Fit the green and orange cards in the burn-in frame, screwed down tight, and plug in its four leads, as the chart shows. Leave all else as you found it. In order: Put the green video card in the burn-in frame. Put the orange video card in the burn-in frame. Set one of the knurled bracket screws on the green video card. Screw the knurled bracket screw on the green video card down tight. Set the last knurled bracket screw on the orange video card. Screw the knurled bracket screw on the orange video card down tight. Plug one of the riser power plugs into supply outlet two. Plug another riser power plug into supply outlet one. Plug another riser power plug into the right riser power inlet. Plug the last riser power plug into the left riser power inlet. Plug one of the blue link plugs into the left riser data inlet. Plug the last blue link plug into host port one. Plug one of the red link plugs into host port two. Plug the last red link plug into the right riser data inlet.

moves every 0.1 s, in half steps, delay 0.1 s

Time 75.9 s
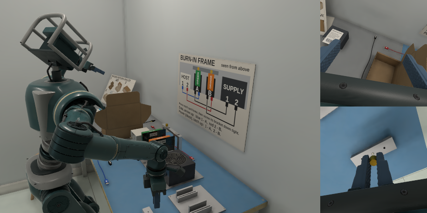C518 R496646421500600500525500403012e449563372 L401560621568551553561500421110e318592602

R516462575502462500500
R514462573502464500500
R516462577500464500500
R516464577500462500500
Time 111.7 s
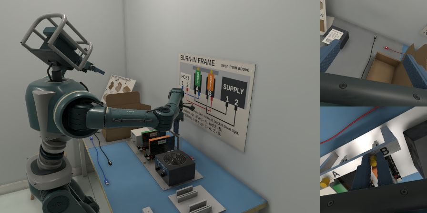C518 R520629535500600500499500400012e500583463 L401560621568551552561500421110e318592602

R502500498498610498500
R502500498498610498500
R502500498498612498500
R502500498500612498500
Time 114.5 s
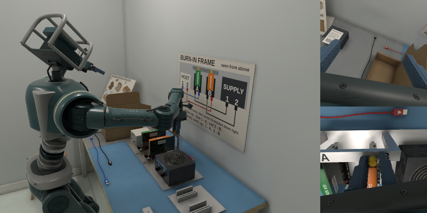C518 R520629535500600500577499436020e501581463 L401560621568551552561500421110e318592602

R500500500500390502500
R500502500500388502500
R500500500500390502500
R500500500500390502500
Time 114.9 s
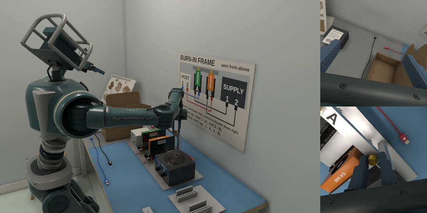C518 R520630535500600500599500514020e501580463 L401560621568551552561500421110e318592602

R500500500500388502500
R500500500500388502500
R500500500502390502500
R500500500502390502500
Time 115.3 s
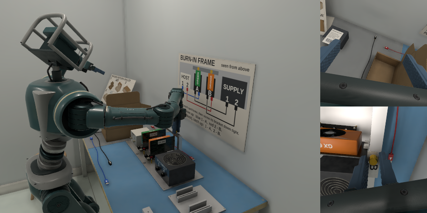C518 R520629535500600500555500583020e501579462 L401560621568551552561500421110e318592602

R500500500500390500500
R500500500500388500500
R500500500500388502500
R500500500500388502500
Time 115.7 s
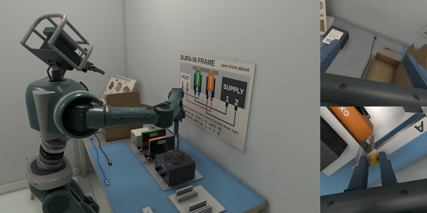C518 R520629535500600500476500597020e501578462 L401560621568551552561500421110e318592602

R500500500500390500500
R500500500500390500500
R500500500500412500500
R500500500500458500500
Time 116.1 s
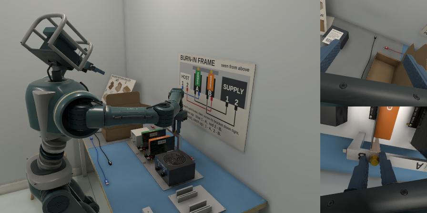C518 R521629535500600500413500549020e501578462 L401560621568551552561500421110e318592602

hold
hold
R500500500500500500480
hold
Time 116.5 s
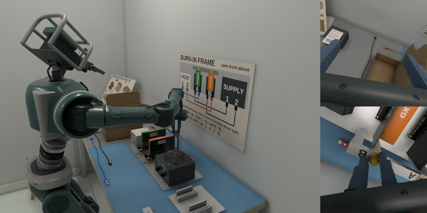C518 R520629535500600500408500540019e501578462 L401560621568551552561500421110e318592602

hold
hold
R504500500500508500500
R504500500498548500500
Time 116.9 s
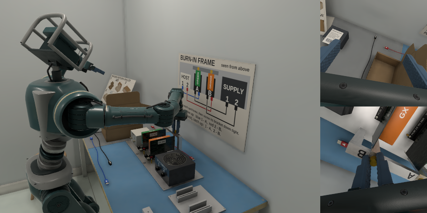C518 R520629535500600500409500541012e501578462 L400560621568551552561500421110e318592602

R504500500498590498500
R504500500500608498500
R504500500500610498500
R504500498500612498500
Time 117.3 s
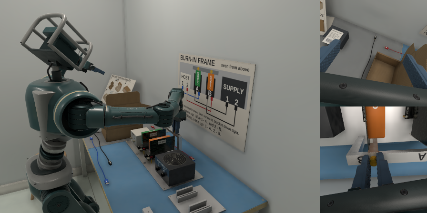C518 R520630535499600500459500591012e501578462 L400560621568551552561500421110e318592602

R504500498500612496500
R504500498498612496500
R504500498498612498500
R504500498498612498500
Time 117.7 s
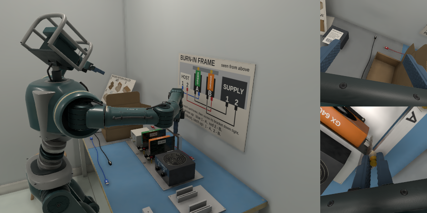C518 R520630535499600501540500591012e501579462 L400560621568551552561500421110e318592602

R504500498498612498500
R504500498498614498500
R504500498498614498500
R504500496498612498500
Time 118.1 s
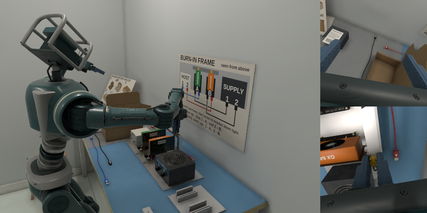C518 R520630535499600501595500532012e501580462 L401560621568551552561500421110e318592602

R504500496498612498500
R504500496498612498500
R502500496498614498500
R502500496498614498500
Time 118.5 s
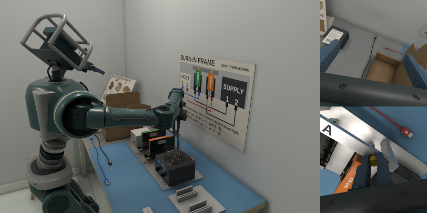C518 R520630535500600501587501451012e501581462 L401560621568551552561500421110e318592602

R502500496498612498500
R502500498498612498500
R502500498498612498500
R502500498498612498500
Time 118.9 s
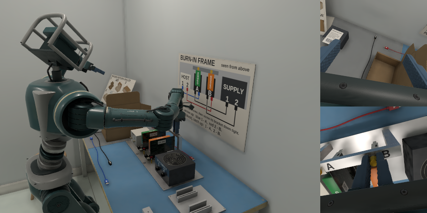C518 R520630535500600501522501403012e501582463 L401560621568551552561500421110e318592602

R502500498498612498500
R500500498500612498500
R500500498500606500500
R500500498500566500500
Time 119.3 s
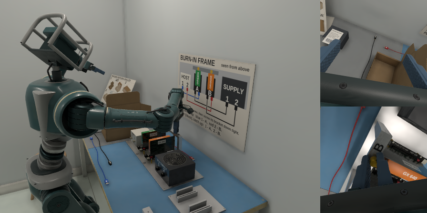C518 R521630535500600501445501417012e500583462 L401560621568551552561500421110e318592602

hold
R500500500498504500500
hold
hold
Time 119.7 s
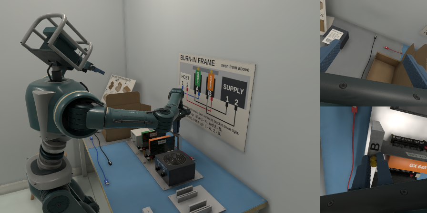C518 R521630535500600500436500423012e500584463 L401560621568551552561500421110e318592602

R500500500500500500514
hold
hold
hold
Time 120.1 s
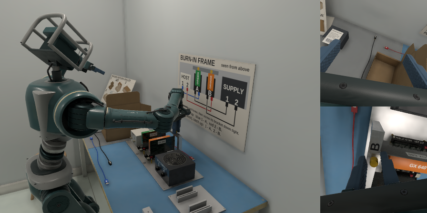C518 R521630534500600500436500423026e500584463 L401560621568551552561500421110e318592602

R500494500
R500472500
R500444500
R500420502
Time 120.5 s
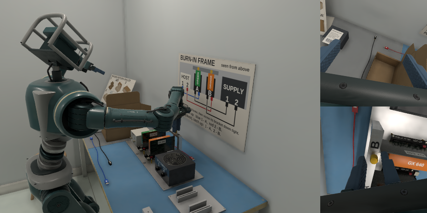C518 R521623534500600500436500423026e501581463 L401560621568551552561500421110e318592602

R500414502
R500446500
R500482500
R500500500
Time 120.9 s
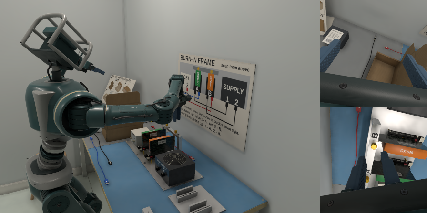C518 R521612535500600500436500423026e501575464 L401560621568551552561500421110e318592602

hold
hold
B500504497
B502512493
B504520489
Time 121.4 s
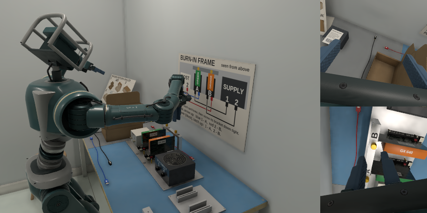C518 R520612534500600500436500423026e499575465 L401560621568551552561500420110e318592604

B506526486
B506530484
B506530484
B506527485
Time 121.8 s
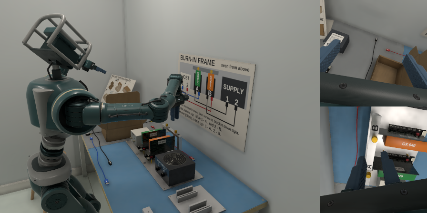C518 R517612540500600500432500427026e493575471 L402560633571551549557500418110e319592619

B505522487
B503515491
R500500498 B501507496
hold
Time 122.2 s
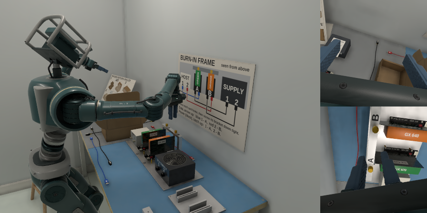C518 R516612543500600500430500428026e490575475 L403561639572551546554500416110e320592627

hold
hold
hold
hold
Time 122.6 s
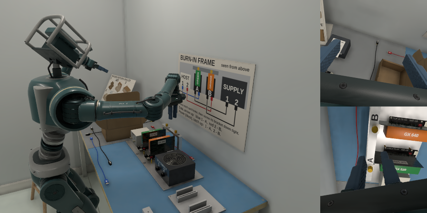C518 R516612543500600500430500428026e490575475 L403560639572551547554500416110e320592627

hold
hold
Le504504502
Le519512506
Le525514507
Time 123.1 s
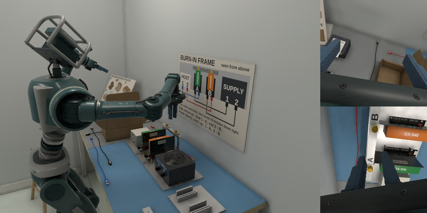C518 R516612543500600500430500428026e490575475 L403560639572551547554500416110e321594627

Le525514507
Le527514507
L506506501500500500460e525516505
L521522508498500502460e514514500
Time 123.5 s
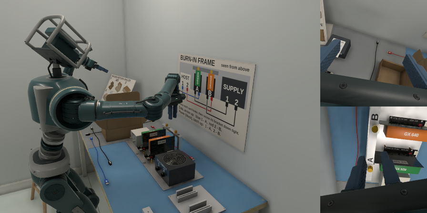C518 R516612543500600500430500428026e490575475 L404561639572551547554500416107e327597629

L538540514496502504460
L556560520496502504460
L569574523497500506460
L575578524495502507460
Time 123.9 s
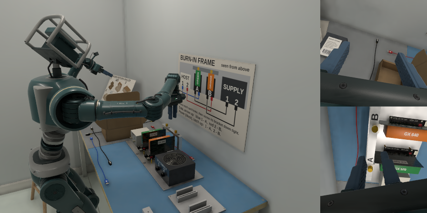C518 R516612543500600500430500428026e490575475 L415573643570555545554500416071e327599628

L575578524495502507464
L573578524497502506500
L575578524497502506500e531506511
L575578524494502505500e555526508
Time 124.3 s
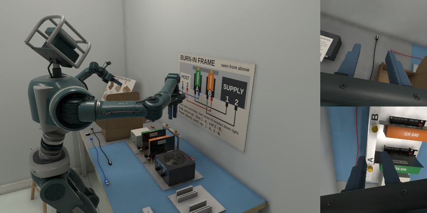C518 R516612543500600500430500428026e490575475 L431591649567561542553501415036e331598630

L575576526494502505500e564544501
L575576526495502507500
L575576524497502506500
L575576524497500506500
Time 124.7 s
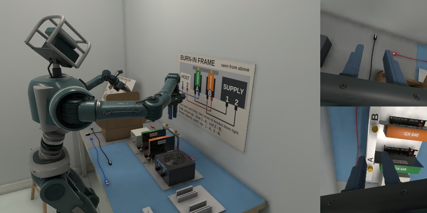C518 R516612543500600500430500428026e490575475 L447608654564566539552500414035e346607629

L575576526495500507500
L575578526495502507500
L573578526496502504500
L573576526496500504500
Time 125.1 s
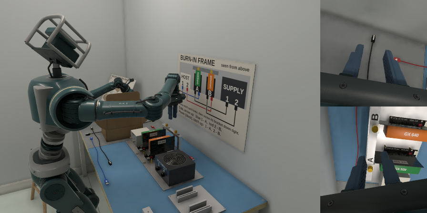C518 R516612543500600500430500428026e490575475 L465628661561571536551500414035e361613626

L575576526497500506500
L575576526497500506500
L571578524495502507500
L563578521497502506500
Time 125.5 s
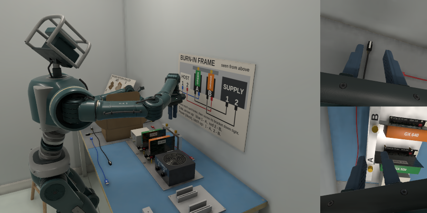C518 R516612543500600500430500428026e490575475 L479643665557575533550500414035e378614622

L550572517498500504500
L527556509
L508534503
L500518502
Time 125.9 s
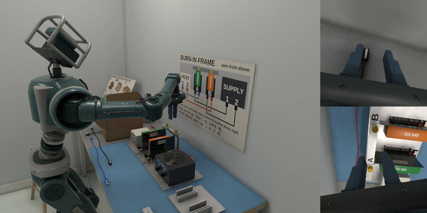C518 R516612543500600500430500428026e490575475 L485655668555577533550501413035e387614618

hold
hold
hold
L493524507498500500491
L485548512498498500500
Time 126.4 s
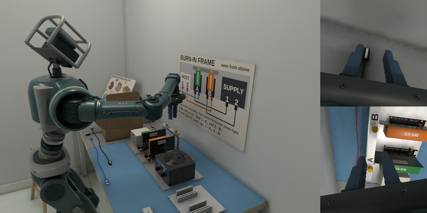C518 R516612543500600500430500428026e490575475 L485656668556576533550500414035e387614617

L489548509
L496530504
L500516500
hold
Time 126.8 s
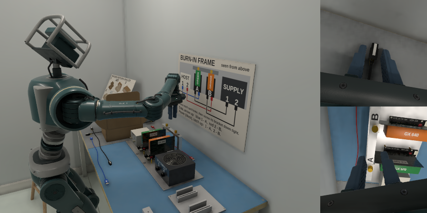C518 R516612543500600500430500428026e490575475 L483665670555577533551500414026e387616616

hold
L500500500500500500474
hold
hold
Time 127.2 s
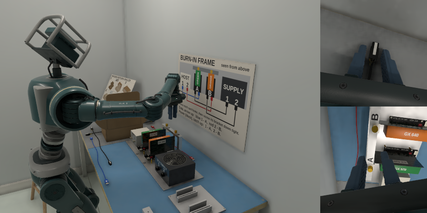C518 R516612543500600500430500428026e490575475 L483666670555577533551500414019e387616616

hold
hold
hold
L493484495
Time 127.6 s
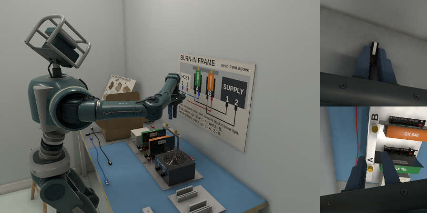C518 R516612543500600500430500428026e490575475 L483666670555577533551500414014e387616616

L489466491502500498500
L480446486
L476432482
L470426483502500498500e458502517
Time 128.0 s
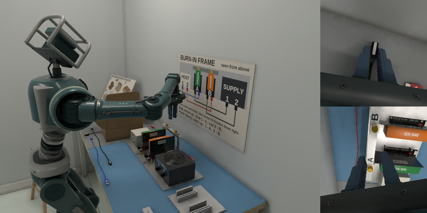C518 R516612543500600500430500428026e490575475 L479655667556576533551500414014e380617619

L468422483504500496500
L462416484503498494500
L456408485503496494500
L454408485503496494500
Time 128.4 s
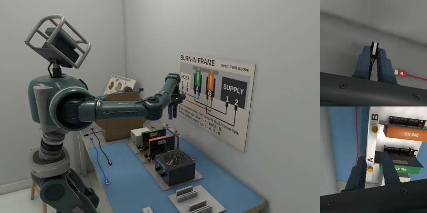C518 R516612543500600500430500428026e490575475 L472637663559572536552500415014e369616623

L454406485505496491500
L454406485505496491500
L456406487505494491500
L459404488507492491500
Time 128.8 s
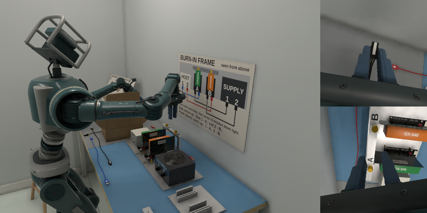C518 R516612543500600500430500428026e490575475 L462616659562567541555500417014e361611628

L459400488507492491500
L459400490507492491500
L461400492507490491500
L463400492509488489500
